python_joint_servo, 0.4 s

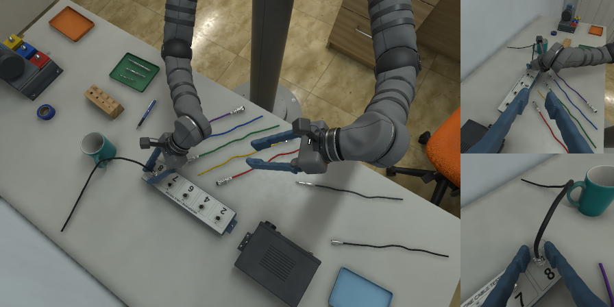R joints 40 9 -29 78 23 -123 114, 689 -289 65, 41 -58 -70, -83 -56 -1, 27. L joints 65 19 -34 70 -124 108 86, 652 30 292, 2 -80 -60, -99 8 -14, 30. Camera 869 39 897, -32 -11 -94, -18 98 -5
right.servo_j([0.700, 0.151, -0.506, 1.359, 0.400, -2.140, 1.995])
right.gripper.move(0.027)
left.servo_j([1.138, 0.327, -0.586, 1.223, -2.160, 1.885, 1.496])
left.gripper.move(0.030)

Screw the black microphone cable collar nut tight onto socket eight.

right.servo_j([0.615, 0.693, -0.689, 1.716, 0.812, -1.343, 1.055])
left.servo_j([1.138, 0.327, -0.586, 1.224, -2.160, 1.886, 1.496])
